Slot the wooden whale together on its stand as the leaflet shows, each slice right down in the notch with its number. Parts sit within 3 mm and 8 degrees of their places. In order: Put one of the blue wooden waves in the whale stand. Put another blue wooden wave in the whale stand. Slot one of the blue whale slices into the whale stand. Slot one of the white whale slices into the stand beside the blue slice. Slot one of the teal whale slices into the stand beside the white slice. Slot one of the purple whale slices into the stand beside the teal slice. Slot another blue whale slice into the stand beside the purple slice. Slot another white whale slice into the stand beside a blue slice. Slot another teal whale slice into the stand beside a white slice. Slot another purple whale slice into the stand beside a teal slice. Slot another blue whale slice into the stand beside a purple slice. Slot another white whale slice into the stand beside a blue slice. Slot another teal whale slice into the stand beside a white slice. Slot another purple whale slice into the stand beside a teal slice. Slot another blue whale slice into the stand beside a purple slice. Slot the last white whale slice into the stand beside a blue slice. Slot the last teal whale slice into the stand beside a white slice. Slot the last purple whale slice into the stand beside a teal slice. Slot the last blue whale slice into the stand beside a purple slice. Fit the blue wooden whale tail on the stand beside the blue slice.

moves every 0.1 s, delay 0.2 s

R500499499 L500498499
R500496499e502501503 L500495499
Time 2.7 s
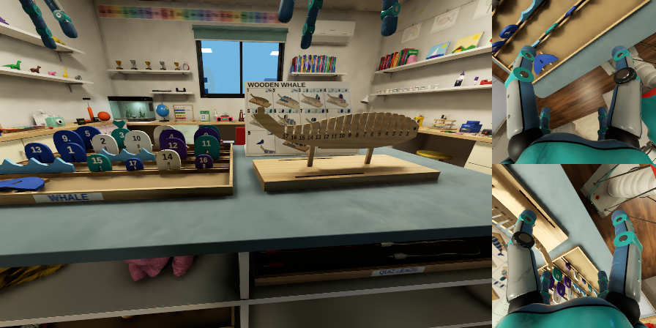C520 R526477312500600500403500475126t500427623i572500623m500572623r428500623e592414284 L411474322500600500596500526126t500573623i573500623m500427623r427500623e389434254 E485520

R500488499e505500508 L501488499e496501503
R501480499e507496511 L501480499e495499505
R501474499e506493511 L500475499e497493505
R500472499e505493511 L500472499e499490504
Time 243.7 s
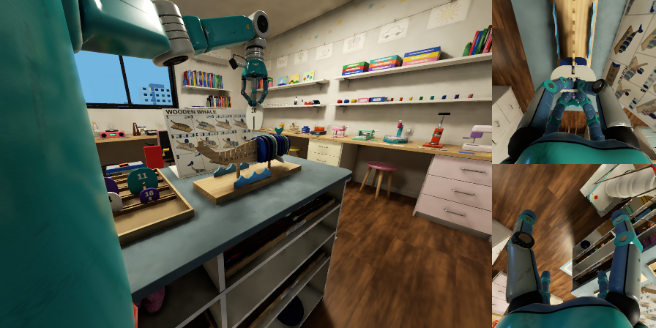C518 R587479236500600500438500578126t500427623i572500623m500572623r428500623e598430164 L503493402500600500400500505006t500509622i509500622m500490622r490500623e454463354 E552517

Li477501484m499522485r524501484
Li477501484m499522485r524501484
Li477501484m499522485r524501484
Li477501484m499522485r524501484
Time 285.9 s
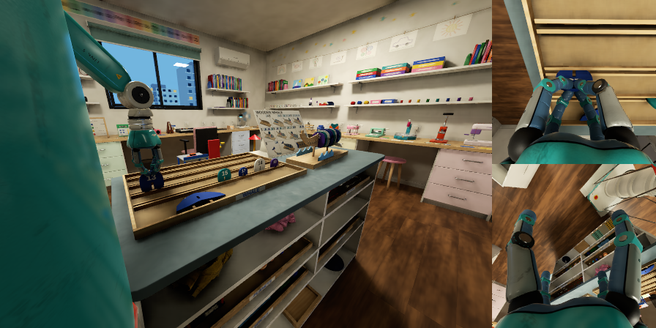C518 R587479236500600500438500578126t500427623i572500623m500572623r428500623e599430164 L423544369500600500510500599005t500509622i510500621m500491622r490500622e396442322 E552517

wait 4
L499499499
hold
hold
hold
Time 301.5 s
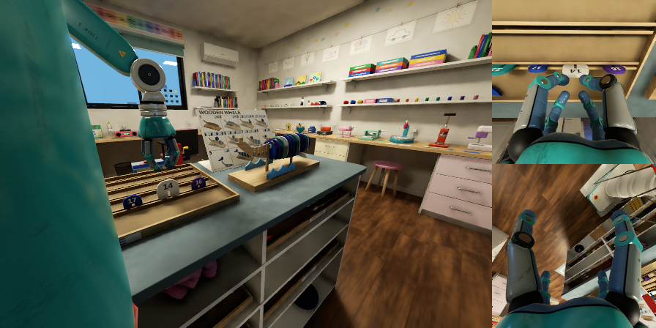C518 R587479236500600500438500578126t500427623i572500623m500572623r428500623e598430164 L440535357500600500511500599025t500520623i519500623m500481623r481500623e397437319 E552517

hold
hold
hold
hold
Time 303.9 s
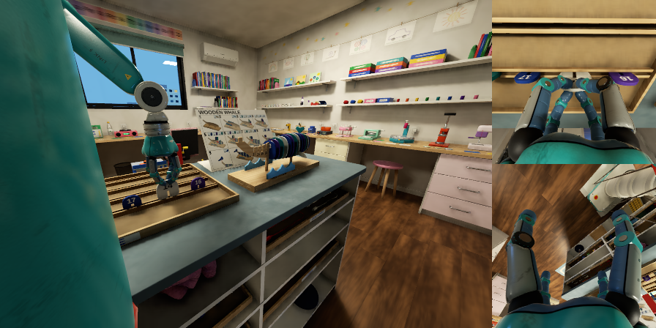C518 R587479236500600500438500578126t500427623i572500623m500572623r428500623e599430164 L440546357500600500511500599009t500512620i511500620m500490620r490500620e398442325 E552517

Lt500490494
hold
hold
L500489500i481500487
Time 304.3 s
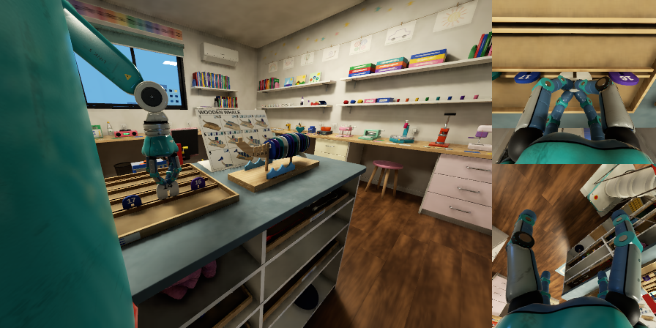C518 R587479236500600500438500578126t500427623i572500623m500572623r428500623e599430164 L440546356500600500511500599007t500511620i511500620m500490620r490500619e398442326 E552517

L501477501
L506466504500498500500
L514459509500494500500
L526458517500484500500
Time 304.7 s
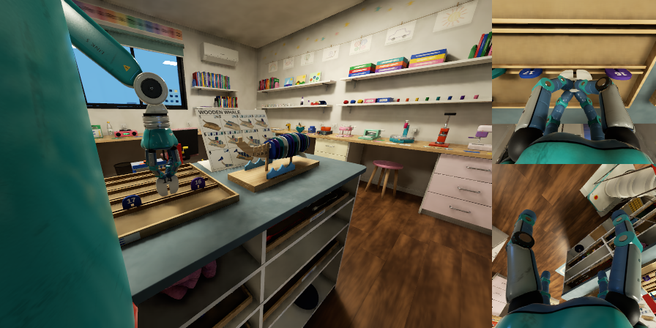C518 R587479236500600500438500578126t500427623i572500623m500572623r428500623e599430164 L442538357500600500510500600007t500511620i511500620m500490620r490500619e398439322 E552517

L536460524500473500500
L541462527499468500500
L541463528499468500500
L541462527500468500500
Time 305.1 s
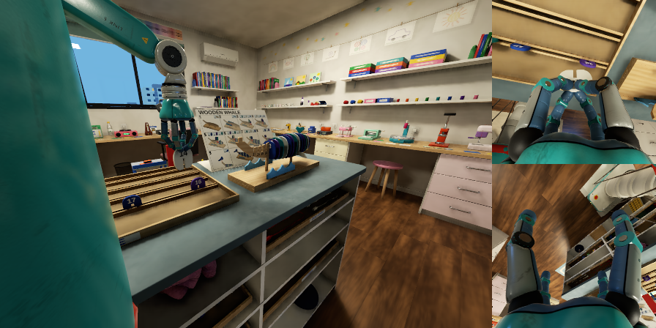C518 R587479236500600500438500578126t500427623i572500623m500572623r428500623e599430164 L456521367500600500476500597007t500511620i511500620m500490620r490500619e400443328 E552517

L541462527500468500500
L543466528500467500500e539544539
L545472530500467500500e553534536
L549481531500468501500
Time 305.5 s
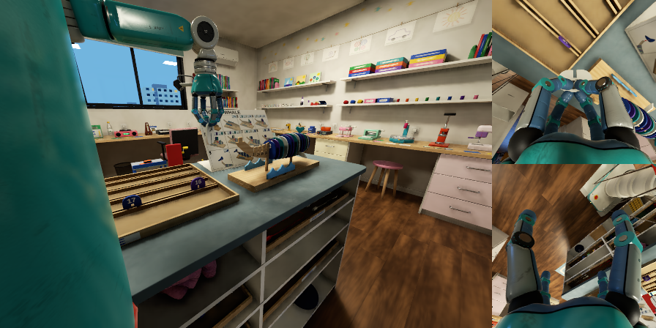C518 R587479236500600500438500578126t500427623i572500623m500572623r428500623e599430164 L474505379501600500433501575007t500511620i511500620m500490620r491500619e411462344 E552517

L551491532500468501500t500491495i480499487m501518488r516499490e566513522
L550498532501469500500e563504513
L548501532501470500500
L540506526501474500500i480499487m501518488r516499490
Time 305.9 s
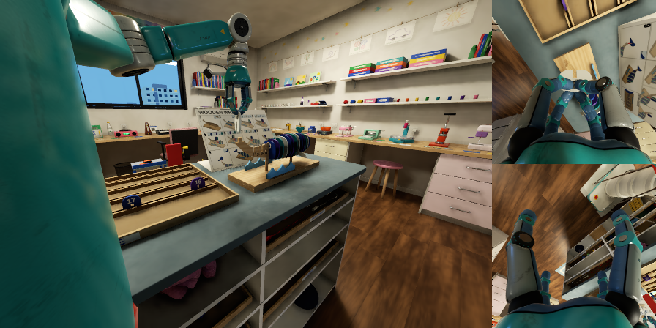C518 R587479236500600500438500578126t500427623i572500623m500572623r428500623e598430164 L495500393500600499407500536007t500511620i511500620m500490620r491500619e439468354 E552517

L531508520501479500500i480499487m501518488r516499490
L516506512501488500500i480499487m501518488r516499490
Li480499487m501518488r516499490
Li480499487m502518488r516499490
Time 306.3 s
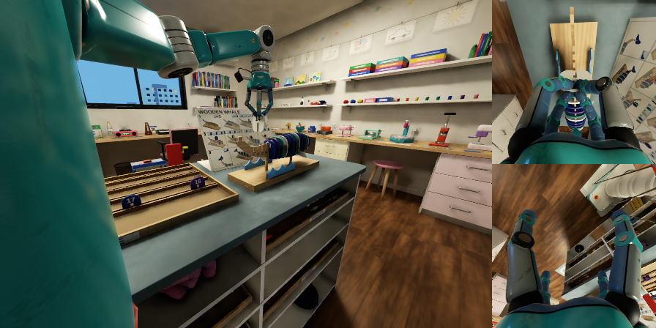C518 R587479236500600500438500578126t500427623i572500623m500572623r428500623e598430164 L509503402500600499400500506007t500511620i511500620m500490620r491500620e458469354 E552517

Li480499487m502518488r516499490
Li480499487m502518488r516498490
Li480498487m502518488r516498490 B508500500
Li480498487m502518488r516498490 B518500500
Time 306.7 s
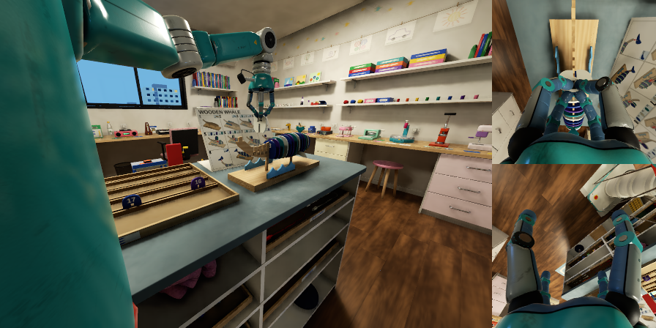C518 R587479236500600500438500578126t500427623i572500623m500572623r428500623e598430164 L509503402500600500400500506007t500511620i511500620m500490620r491500620e459469354 E552517

Li480498487m502518488r516498490 B521500499
Li480498487m502518488r516498490 B514500499
Li480498487m502518488r516498490
Li480498487m502518488r516498490
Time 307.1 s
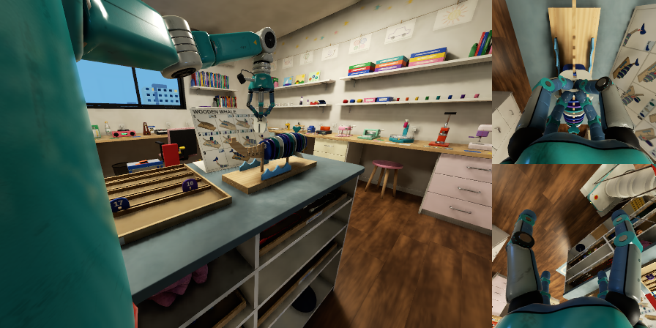C518 R587479236500600500438500578126t500427623i572500623m500572623r428500623e597429163 L509504402499600499400499506007t500511620i511500620m500490620r491500620e457468353 E552517

Li480498487m502518488r516498490
Li480498487m502518488r516498490
Li480498486m502518487r516498490
Li480498486m502518487r516498490
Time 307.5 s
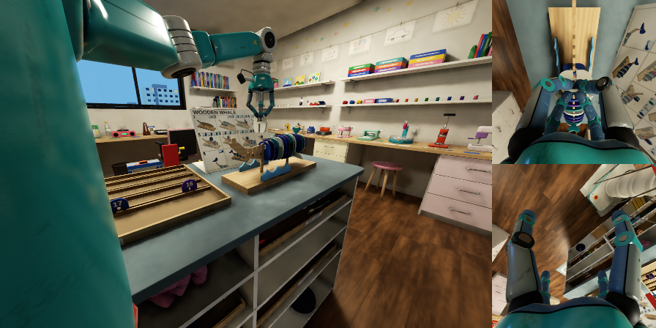C518 R587479236500600500438500578126t500427623i572500623m500572623r428500623e598430164 L509503402500600500400500506007t500511620i511500620m500490620r491500620e458469354 E552517

Li480498486m502518487r516498490
Li480498486m502518487r516498490
Li480498486m503518487r516498490
Lt501491495i480498486m503518487r516498490
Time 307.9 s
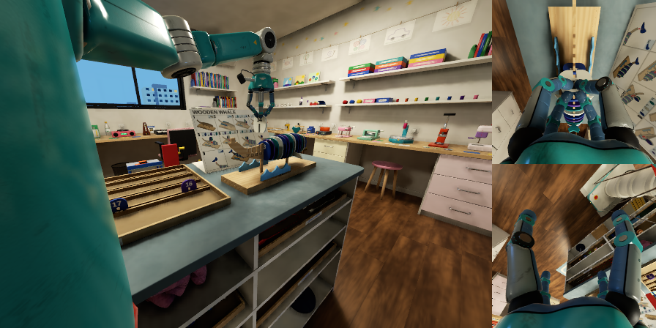C518 R587479236500600500438500578126t500427623i572500623m500572623r428500623e598430164 L509503402500600500400500506007t500511620i511500620m500490620r491500620e458469354 E552517

Li480498486m503518487r515498490
Lt501491495i480498486m503518487r515498490
Lt501491495i480498486m503518487r515498490
Lt501491495i480498486m503519487r515498490
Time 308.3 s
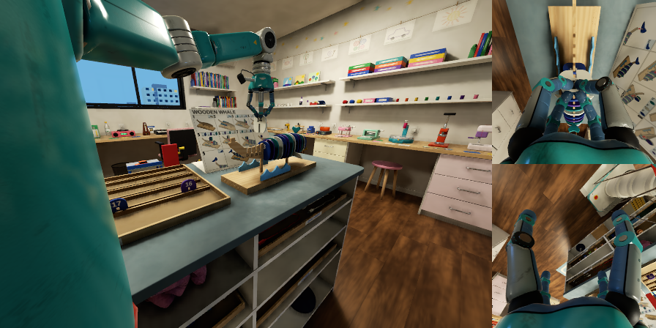C518 R587479236500600500438500578126t500427623i572500623m500572623r428500623e598430164 L509503402500600500400500506007t500511620i511500620m500490620r491500620e458469354 E552517

Lt501491495i480498486m503519487r515498490
Lt501491495i480498486m503519487r515498490
Li480498486m503519487r515498490
L499502499t501492495i480498486m503519487r515498490
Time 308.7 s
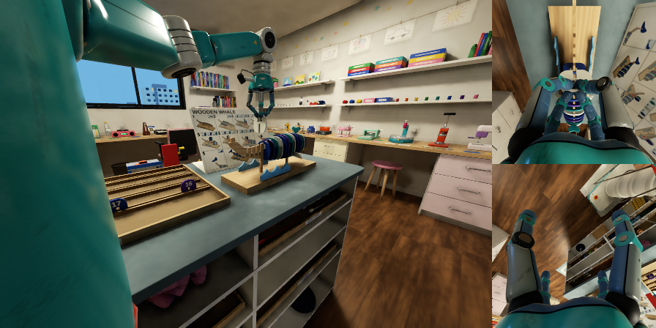C518 R587479236500600500438500578126t500427623i572500623m500572623r428500623e598430164 L509503402500600500400500506007t500511620i511500620m500490620r491500620e458469354 E552517

L499508498501501500500t501492495i480498486m503519487r515498490
L500513498502502500500t501492495i480498486m503519487r515497491
L500515499502502500500t501492495i480498486m503519487r515497491
L499518499t501492495i479498486m503519487r515497491
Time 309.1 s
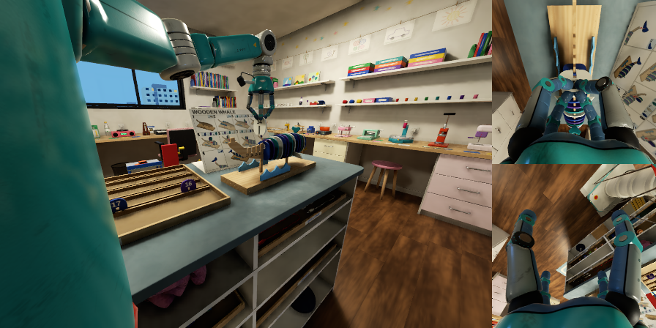C518 R587479236500600500438500578126t500427623i572500623m500572623r428500623e598430164 L509507402500600501400500507007t500511620i511500620m500490620r491500620e457471354 E552517

L499522499500501500500t501492495i479498486m503519487r515497491
L499522499i479498486m503519487r515497491
L500518499i479498486m503519487r515497491
L500511499i479498486m503519487r515497491
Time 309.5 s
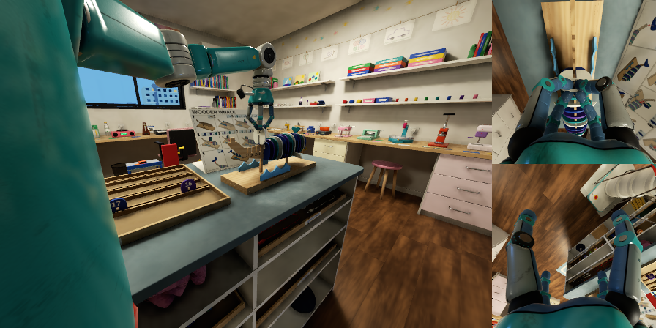C518 R587479236500600500438500578126t500427623i572500623m500572623r428500623e598430164 L509516402500600502400499509007t500511620i511500620m500490620r491500620e455475355 E552517

Lt501492496i479498486m503519487r515497491
L499499499t501492496i479497486m503519487r515497491
Lt501492496i479497486m503519487r515497491
Lt501492495i479497485m503519487r515497491
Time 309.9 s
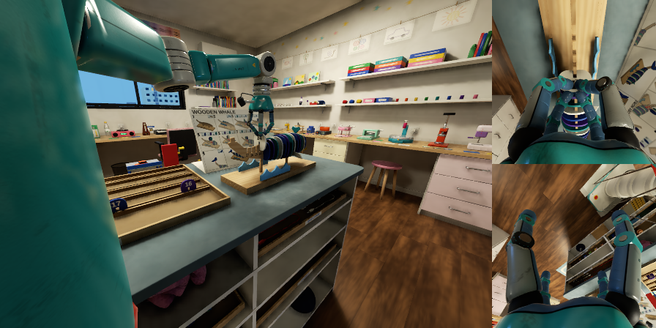C518 R587479236500600500438500578126t500427623i572500623m500572623r428500623e598430164 L509519402500600502400499509007t500511620i511500620m500490620r491500620e454476355 E552517

Lt501492495i479497485m503519487r515497491
Lt501492495i479497485m503519487r515497491
Lt501492495i479497485m503519486r515497490
Li479497485m503519487r515497491
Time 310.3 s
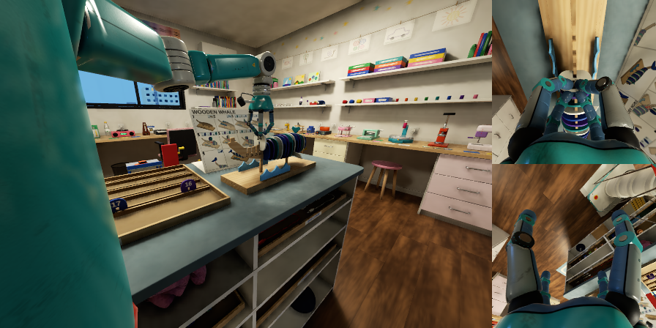C518 R587479236500600500438500578126t500427623i572500623m500572623r428500623e598430164 L509519402500600502400500509007t500511620i511500620m500490620r491500620e454476355 E552517

L498498500t501492496i479497485m503519487r514497491
Lt501492496i479497485m504519487r514497491
L498498499t501492496i479497485m504519487r514497491
Lt501492495i479497485m504519486r514497491
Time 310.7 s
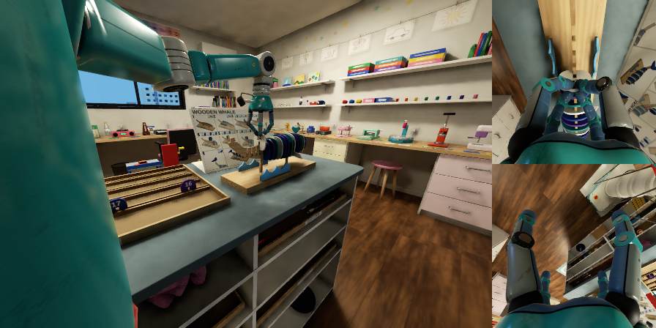C518 R587479236500600500438500578126t500427623i572500623m500572623r428500623e598430164 L509519402500600502400499509007t500511620i511500620m500490620r491500620e454476355 E552517

Lt501492495i479497485m504519486r514497491
Lt501492495i479497485m504519486r514497491
Lt501492495i479497485m504519486r514497491
Lt501492495i479497485m504519486r514497491
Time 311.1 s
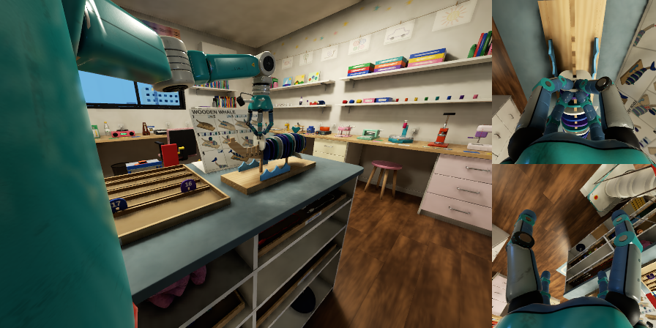C518 R587479236500600500438500578126t500427623i572500623m500572623r428500623e598430164 L509519402500600502400499509007t500511620i511500620m500490620r491500620e454476355 E552517

Lt501492495i479497485m504519486r514497491
Lt501492496i479497485m504519486r514497491
Lt501492496i479497485m504519486r514497491
Lt501492496i479497485m504520486r514497491
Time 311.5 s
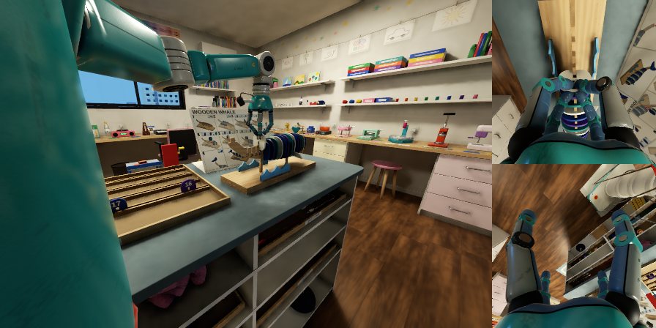C518 R587479236500600500438500578126t500427623i572500623m500572623r428500623e598430164 L509519402500600502400499509007t500511620i511500620m500490620r491500620e454476355 E552517

Lt501492495i479497485m504520486r514497491
Lt501492495i479497485m504520486r514497491
Lt501492495i479497485m504520486r514497491
L500499500t501493496i479497485m504520486r514497491
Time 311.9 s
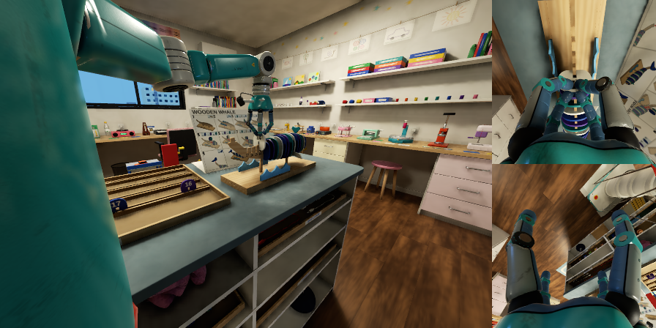C518 R587479236500600500438500578126t500427623i572500623m500572623r428500623e598430164 L509519402500600502400499509007t500511620i511500620m500490620r491500620e454476355 E552517

Lt501493496i479497485m504520486r514497491
Lt501493496i479497485m504520486r514497491
Lt501493496i479497485m504520486r514497491
Lt501493496i479497485m504520486r514497491
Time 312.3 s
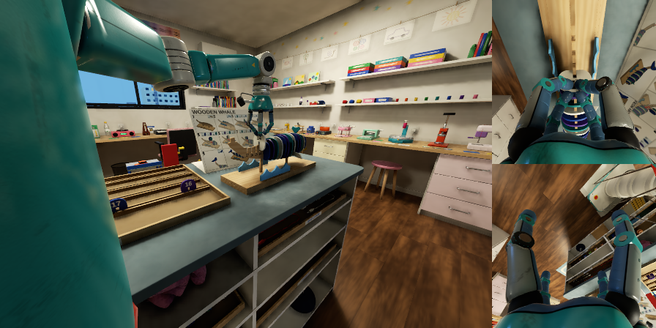C518 R587479236500600500438500578126t500427623i572500623m500572623r428500623e598430164 L509519402500600502400499509007t500511620i511500620m500490620r491500620e454476355 E552517

L500499499t501493496i479497485m504520486r514497491
L500501500t501493496i479497485m504520486r514497491
L500503500t501493496i479497485m504520486r514497491
L500505499t501493496i479497485m504520486r513497492
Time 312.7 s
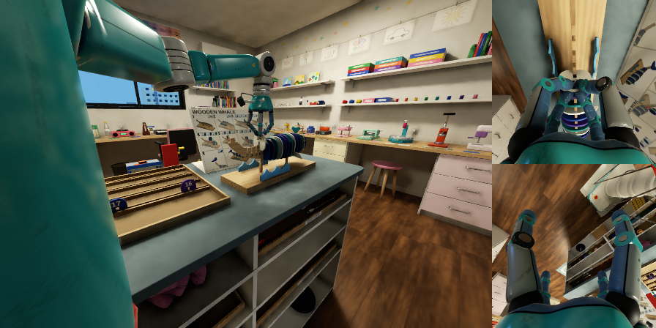C518 R587479236500600500438500578126t500427623i572500623m500572623r428500623e598430164 L509520402500600502400499509007t500511620i511500620m500490620r491500620e454477355 E552517

L500508499t501493496i479497485m504520486r513497492
L499510499t501493496i479497485m504520486r513497492
L499509499t501493496i480497486m504520486r513497492
L499508500501500500500t501493496i479497486m504520486r513497492
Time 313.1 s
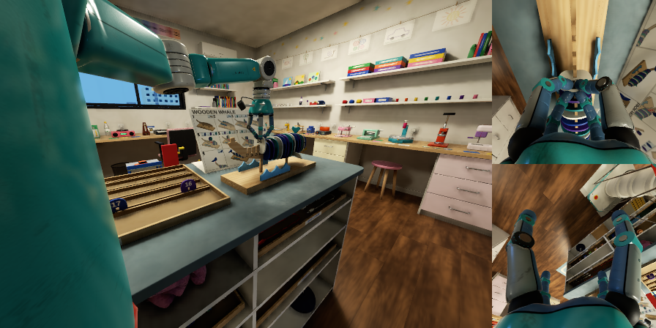C518 R587479236500600500438500578126t500427623i572500623m500572623r428500623e598430164 L509523402500600502400499509007t500511620i511500620m500490620r491500620e454478355 E552517

L500505499t501493496i479497485m504520486r513497492
Lt501493496i479497485m504520486r513497492
Lt501493496i479497485m504520486r513497492
Lt501493496i480497485m505520486r513497492
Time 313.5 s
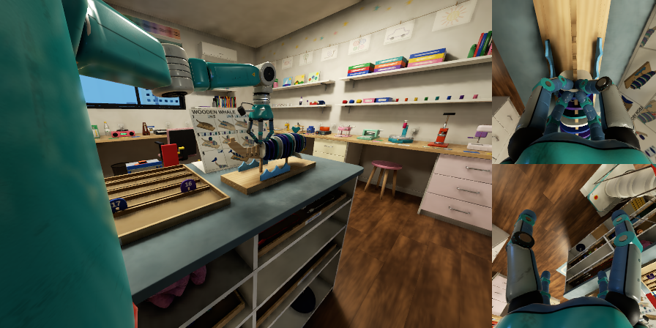C518 R587479236500600500438500578126t500427623i572500623m500572623r428500623e598430164 L509526402499600503400499509007t500511620i511500620m500490620r491500620e453480355 E552517

Lt501494497i481498487m502518488r512498493
Lt500497498i491499495m502509495r506499497
Lt500501500i501500500m500499500r499500500
L499498500t500502500i502500500m500498500r498500500
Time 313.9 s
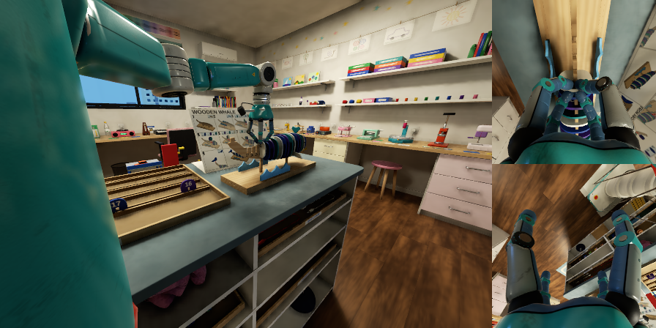C518 R587479236500600500438500578126t500427623i572500623m500572623r428500623e598430164 L509526402499600503400499509008t500511620i511500620m500490620r491500620e453479355 E552517

Lt500503500i503500500m500497500r497500500
Lt500504500i504500500m500496500r497500500
Lt500507501i507500501m500492501r492500501
Lt500507502i508500502m500492502r491500502
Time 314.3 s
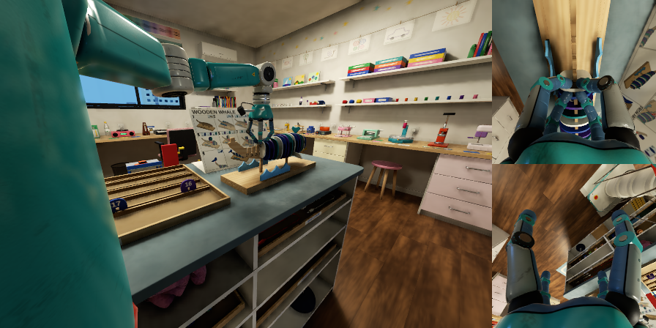C518 R587479236500600500438500578126t500427623i572500623m500572623r428500623e598430164 L509526402499600503400499509015t500515620i514500621m500487620r487500620e453479355 E552517

Lt500505502m500493502
Lm500494502r493500502
L500498500t500502501i502500501m500494502r493500503
Lm500494502r492500503
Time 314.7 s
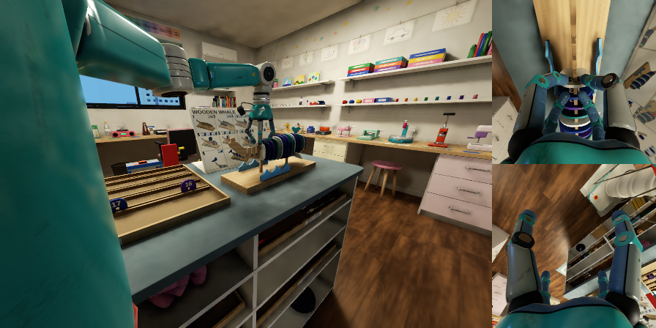C518 R587479236500600500438500578126t500427623i572500623m500572623r428500623e599430164 L509526402499600503400499509027t500522622i521500622m500481621r482500621e453479355 E552517

L501497500m500493502r491500503
L500490500i501500500m500493502r491500503
L499480500m500494502r490500503
L488474492500507500500m500498501r497500501
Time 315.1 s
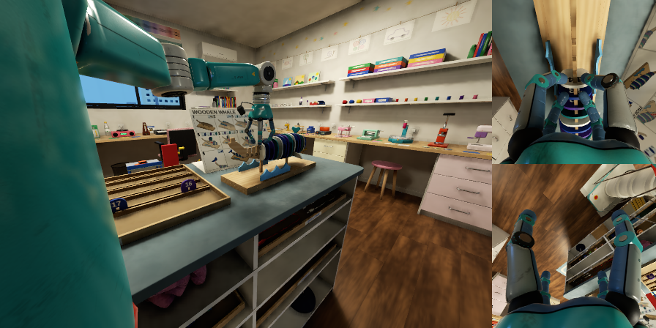C518 R587479236500600500438500578126t500427623i572500623m500572623r428500623e599430164 L509524401499600503400499509033t500523623i522500623m500476623r477500623e453479355 E552517

L472472481500517500500m500502500r502500499
L457477473500526500500m500503499r504500499
L449487468499531501500
L445495464499533501500
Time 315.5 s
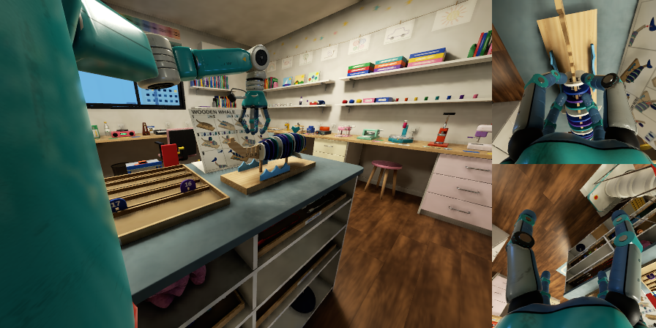C518 R587479236500600500438500578126t500427623i572500623m500572623r428500623e598430164 L499514395500600503405499531034t500523623i523500623m500475624r475500624e439473355 E552517

L444499463499534501500
L445506463499534500500
L447515464499534500500
L448523466499534501500
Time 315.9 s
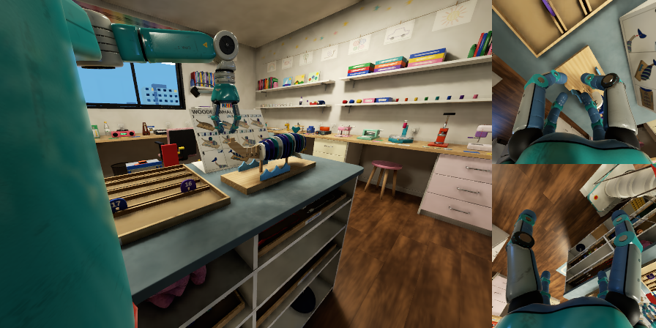C518 R587479236500600500438500578126t500427623i572500623m500572623r428500623e599430164 L476514379500600502431498572033t500523623i523500623m500476623r477500623e412462344 E552517

L451529467499534501500
L453531469499533500500e483464465
L454531470499533500500
L459527474499529500500
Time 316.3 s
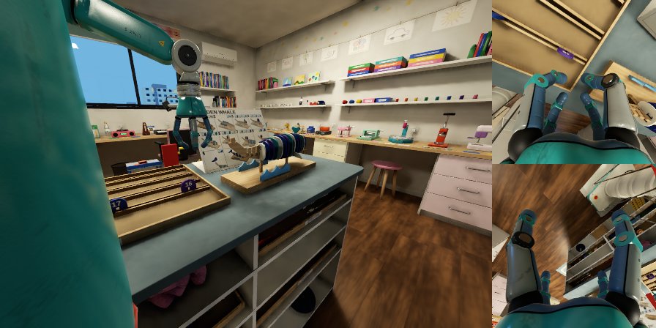C518 R587479236500600500438500578126t500427623i572500623m500572623r428500623e598430164 L454527365500600501475499597033t500523623i523500623m500476623r477500623e399444327 E552517

L466522478499524500500
L479513486500515500500
L492504494500506500500
L498500499
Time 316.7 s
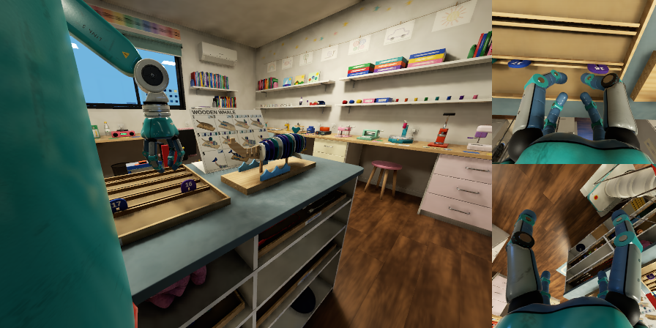C518 R587479236500600500438500578126t500427623i572500623m500572623r428500623e599430164 L440537356501600500509500600033t500523623i523500623m500476623r477500623e397437320 E552517

hold
hold
hold
hold
L500499501
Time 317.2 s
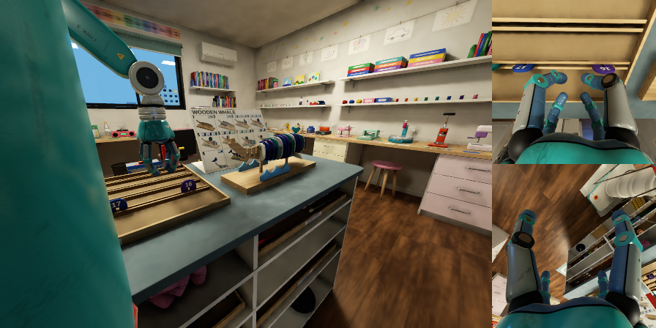C518 R587479236500600500438500578126t500427623i572500623m500572623r428500623e599430164 L440537355500600500510500599033t500523623i523500623m500476623r477500623e397437319 E552517

hold
hold
L500499500
B495500501
B484500501
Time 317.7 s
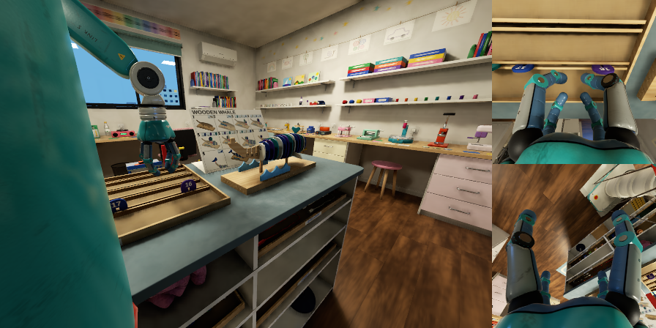C518 R587479236500600500438500578126t500427623i572500623m500572623r428500623e599430164 L440537356500600500510500599033t500523623i523500623m500476623r477500623e397437320 E552517

L498498498 B471500500
B458500499
B448500498
B443500498
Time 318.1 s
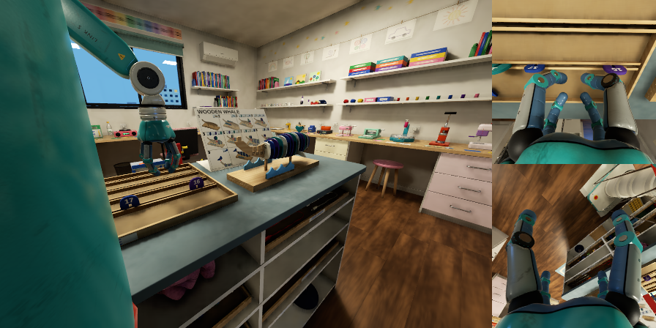C518 R587479236500600500438500578126t500427623i572500623m500572623r428500623e598430164 L440537356500600500510500599033t500523623i523500623m500476623r477500623e397437319 E552517

B441500498
B443500498
B449501498
B458501497
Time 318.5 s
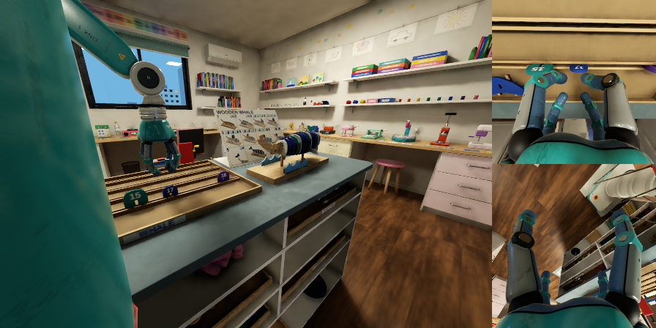C518 R587479236500600500438500578126t500427623i572500623m500572623r428500623e599430164 L440537356501600500510500599033t500523623i523500623m500476623r477500623e397437320 E552517

B471501499
B485501500
hold
hold
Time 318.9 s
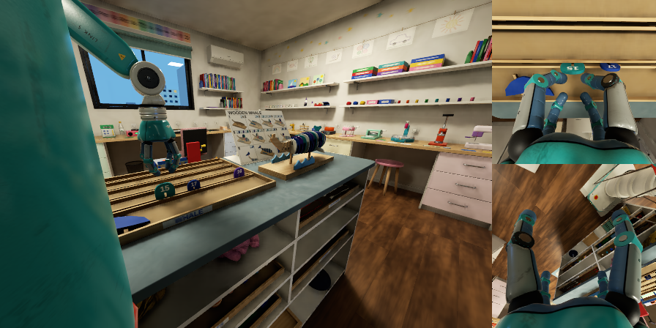C518 R587479236501600500438500578126t500427623i572500623m500572623r428500623e599430165 L440537356501600500510500599033t500523623i523500623m500476623r477500623e398437320 E552517

hold
hold
hold
hold
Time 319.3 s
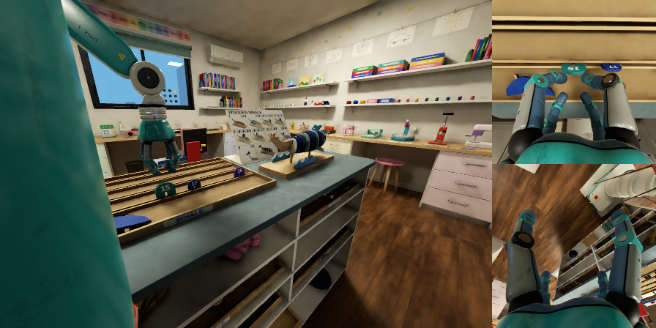C518 R587479236500600500438500578126t500427623i572500623m500572623r428500623e599430164 L440537356500600500510500599033t500523623i523500623m500476623r477500623e397437320 E552517

hold
hold
B500500500
hold
